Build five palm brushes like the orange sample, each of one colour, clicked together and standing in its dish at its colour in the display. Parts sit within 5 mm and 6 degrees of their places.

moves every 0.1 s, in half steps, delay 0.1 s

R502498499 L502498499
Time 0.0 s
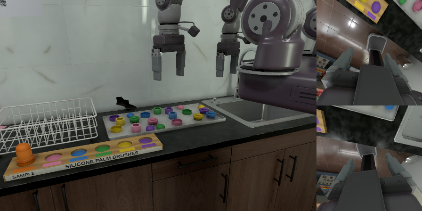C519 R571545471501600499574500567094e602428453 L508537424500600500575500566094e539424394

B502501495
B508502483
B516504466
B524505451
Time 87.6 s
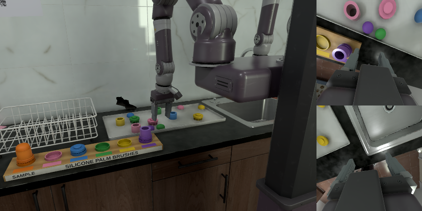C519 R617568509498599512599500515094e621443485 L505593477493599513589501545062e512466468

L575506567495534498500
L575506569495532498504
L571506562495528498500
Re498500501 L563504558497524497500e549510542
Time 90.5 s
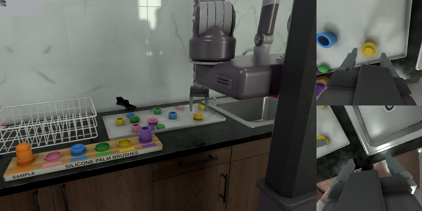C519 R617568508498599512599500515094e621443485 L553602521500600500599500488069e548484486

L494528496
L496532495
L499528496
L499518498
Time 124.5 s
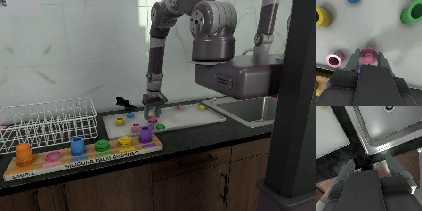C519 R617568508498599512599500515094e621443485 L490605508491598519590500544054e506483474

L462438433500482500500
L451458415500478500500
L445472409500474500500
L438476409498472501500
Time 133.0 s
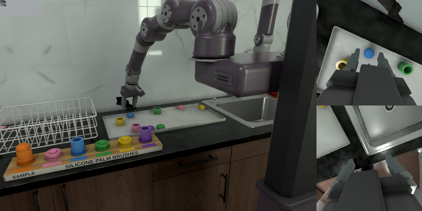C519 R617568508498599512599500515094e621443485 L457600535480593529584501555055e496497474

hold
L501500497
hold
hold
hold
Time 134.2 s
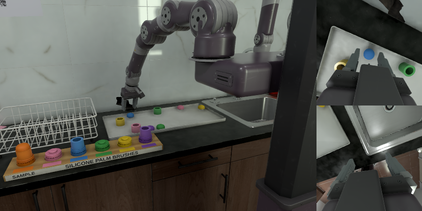C519 R617568508498599512599500515094e621443485 L457602535480593530584500554055e496500474

L504528501
L504534499
L502530499
L500518500
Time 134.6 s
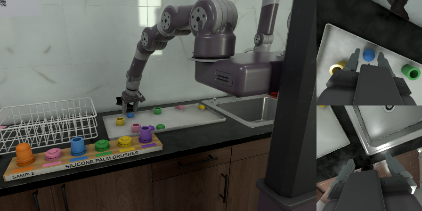C519 R617568508498599512599500515094e621443485 L457608535480593530584500554055e496506474

L501508497
hold
hold
L501496497502500499471
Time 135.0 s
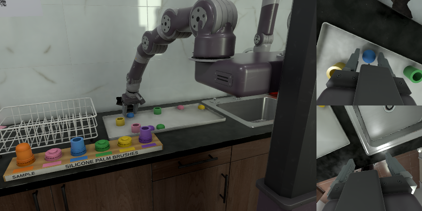C519 R617568508498599512599500515094e621443485 L457610535480593530584500554055e497510473

hold
hold
hold
L502496499
L501478497
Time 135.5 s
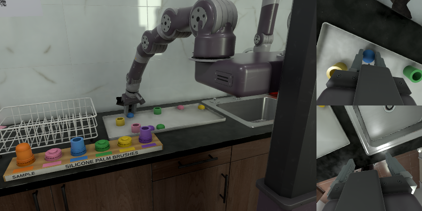C519 R617568508498599512599500515094e621443485 L457610535481593531584500554036e496509473

L502456495
L501432478498498501500
L501416460498496501500
L500420434499492498500
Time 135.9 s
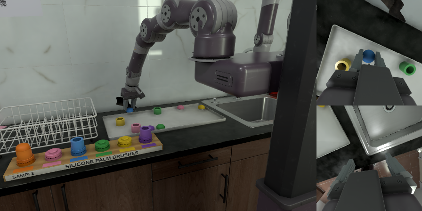C519 R617568508498599512599500515094e621443485 L457599532480593531584500555036e496498474

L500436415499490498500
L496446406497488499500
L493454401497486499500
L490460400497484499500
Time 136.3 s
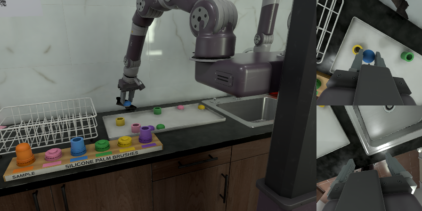C519 R617568508498599512599500515094e621443485 L457585514478593529579500561036e494475467

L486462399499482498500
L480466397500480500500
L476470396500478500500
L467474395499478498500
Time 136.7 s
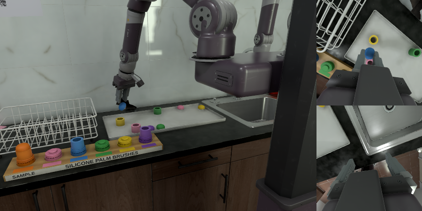C519 R617568508498599512599500515094e621443485 L454577493474593526570500572026e491462457

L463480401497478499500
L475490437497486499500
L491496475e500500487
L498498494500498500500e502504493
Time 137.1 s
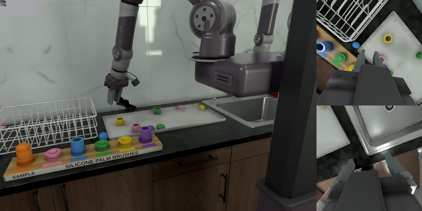C519 R617568508498599512599500514094e621443485 L448574478472593522561500580026e488457447

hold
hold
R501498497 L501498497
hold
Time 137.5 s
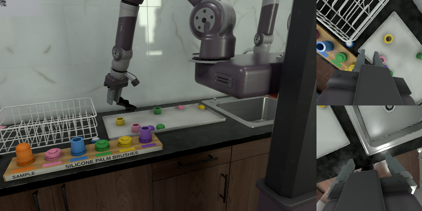C519 R617568508498599512599500515094e621443485 L448574478471593522560500580026e488457447

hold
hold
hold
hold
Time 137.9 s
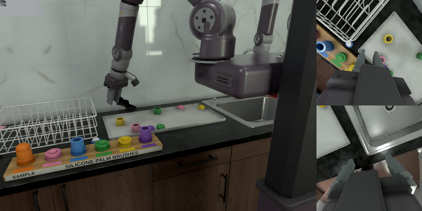C519 R617568508498599512599500515094e621443485 L448574478472593522560500580026e488457447

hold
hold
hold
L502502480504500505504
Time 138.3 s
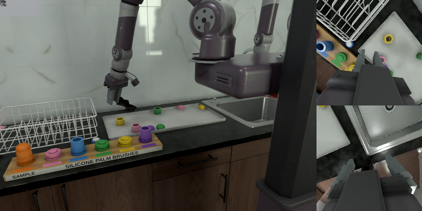C519 R617568508498599512599500515094e621443485 L448574478472593522560500580026e488457447

L501510460506498511513
L497518437510496516500
L492522424512496517504
L486522435508508510500
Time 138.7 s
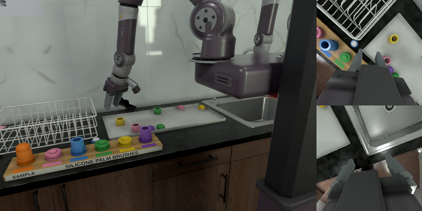C519 R617568508498599512599500515094e621443485 L447578465462588528558500581043e485460440

L480522454501522504504
L475524464500530500500
L470524470497532499503
L470524470497532499500
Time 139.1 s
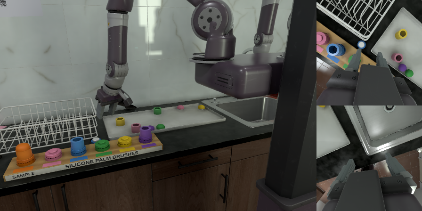C519 R617568508498599512599500515094e621443485 L442583458467588535572500570050e478464432

L471522472497532499504
L476522479497532499500
L482526485496530499500
L485532493498518501500
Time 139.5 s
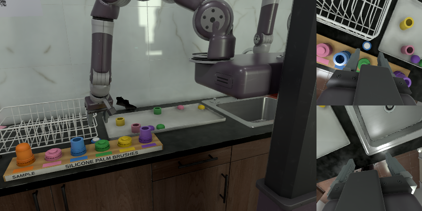C519 R617568508498599512599500515094e621443485 L435590453478589540588500548054e468471424

L485536499500504500500
L489536506
L493534511
L496528512
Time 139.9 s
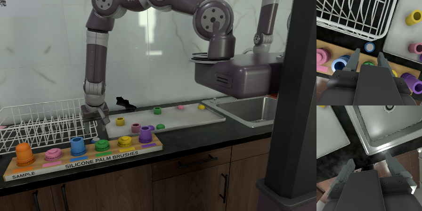C519 R617568508498599512599500515094e621443485 L433597453480589541589499546054e465478424

L498518507
L501508502
L502504499
hold
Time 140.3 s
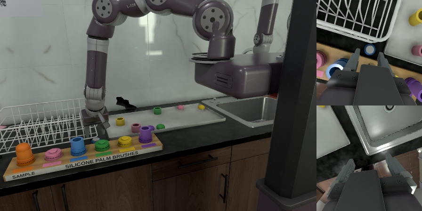C519 R617568508498599512599500515094e621443485 L432602455479589541589499546054e465483426

L502498499
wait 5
L504496501
hold
hold
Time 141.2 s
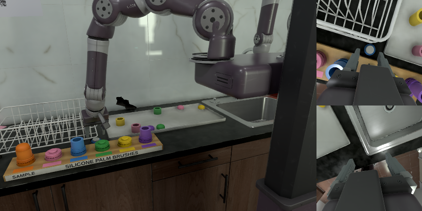C519 R617568508498599512599500515094e621443485 L432602455479589541589500546054e465484426

hold
L503512503
L503524509
L500526513
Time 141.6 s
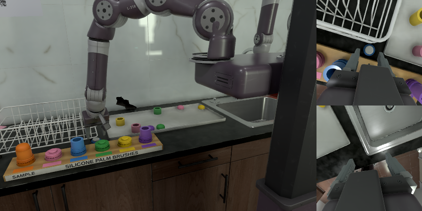C519 R617568508498599512599500515094e621443485 L432604456480589541589499546054e465485427

L498526511
L497526510
L498522507
L498514505501498502500
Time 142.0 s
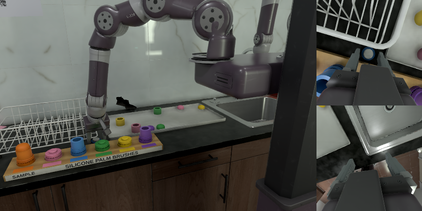C519 R617568508498599512599500515094e621443485 L431611459480589540589499546054e464493429

L499506503
L502502499
hold
hold
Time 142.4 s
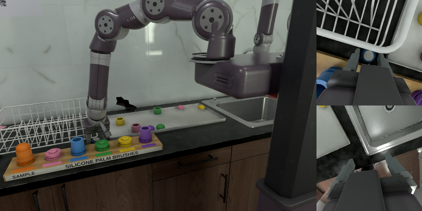C519 R617568508498599512599500515094e621443485 L431612459479589540588500547054e464494429

L502496499500500500472
hold
hold
hold
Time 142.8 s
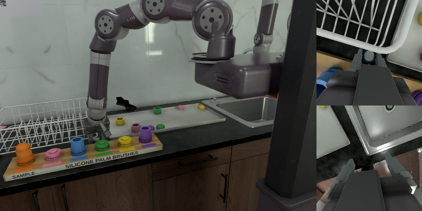C519 R617568508498599512599500515094e621443485 L431612459479589540588500547040e464494429

L504496499
L504488494
L507476491
L509464488
L511456483
